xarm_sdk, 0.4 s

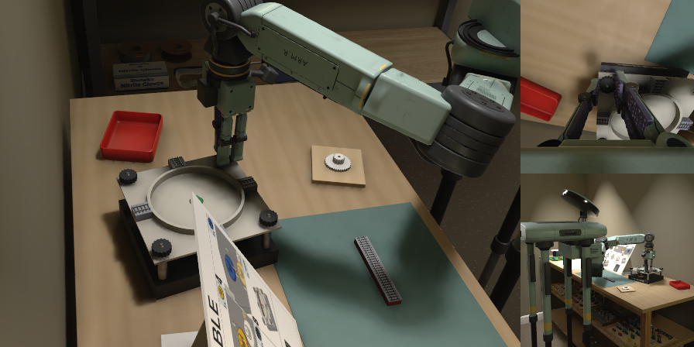R 696 9 106, 0 0 -100, -26 97 0, 24. Base. Camera 883 787 703, -24 -74 -63, -97 25 7
arm.set_servo_cartesian([695.6, 8.5, 106.0, -179.8, 0.1, -164.8])
arm.set_gripper_position(169)
base.move(0.0, 0.0, 0.0)

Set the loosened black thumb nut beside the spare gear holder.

arm.set_servo_cartesian([695.5, 8.6, 105.9, -179.8, 0.1, -111.5])
arm.set_gripper_position(0)
base.move(-0.1, 0.0, 0.0)
